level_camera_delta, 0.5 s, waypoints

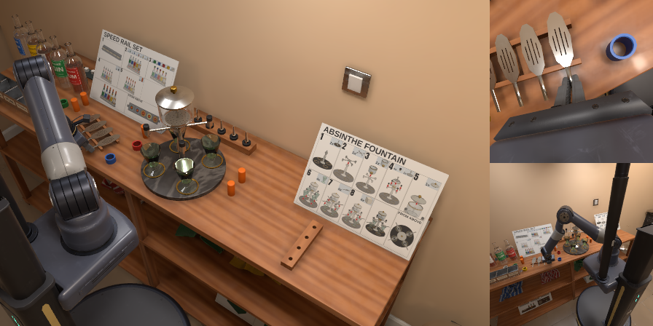R -599 1271 1354, 33 91 27, 63 0 -77, 7. Base. Camera 1290, 0 71 71, 100 0 0

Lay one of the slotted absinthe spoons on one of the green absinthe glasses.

R514449490501501500493 B500500500
